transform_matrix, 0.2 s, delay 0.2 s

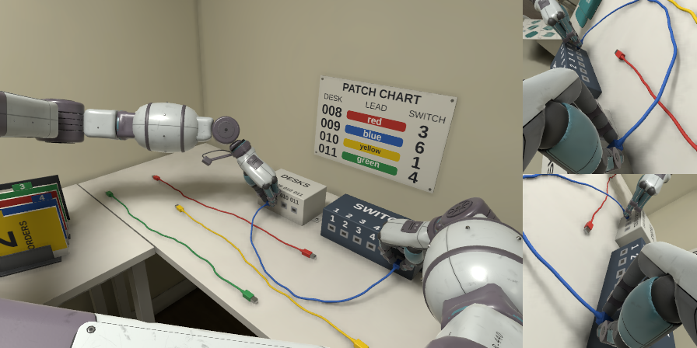R 864 -29 60, 36 20 -91, -26 96 11, 1, tips 21 42 153, 25 71 154, 9 56 78. L 742 367 61, 39 8 -92, -24 97 -2, 2, tips 22 -41 153, 25 -70 155, 8 -56 78. Base. Camera 246 -437 611, 45 78 -44, 87 -50 1
right matrix: -0.895 -0.256 0.364 0.864 -0.193 0.961 0.200 -0.029 -0.401 0.109 -0.909 0.060; gripper: 0.001; thumb: 0.021 0.042 0.153; index: 0.025 0.071 0.154; middle: 0.009 0.056 0.078
left matrix: -0.889 -0.244 0.387 0.742 -0.233 0.969 0.076 0.367 -0.394 -0.023 -0.919 0.061; gripper: 0.002; thumb: 0.022 -0.041 0.153; index: 0.025 -0.070 0.155; middle: 0.008 -0.056 0.078
base: 0.000 0.000 0.000

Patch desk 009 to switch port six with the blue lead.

right matrix: -0.895 -0.255 0.366 0.866 -0.192 0.961 0.201 -0.028 -0.403 0.110 -0.909 0.058; gripper: 0.002; thumb: 0.021 0.041 0.153; index: 0.025 0.072 0.154
left matrix: -0.889 -0.245 0.388 0.744 -0.234 0.969 0.076 0.368 -0.394 -0.023 -0.919 0.060; gripper: 0.003; thumb: 0.022 -0.040 0.153; index: 0.025 -0.072 0.155
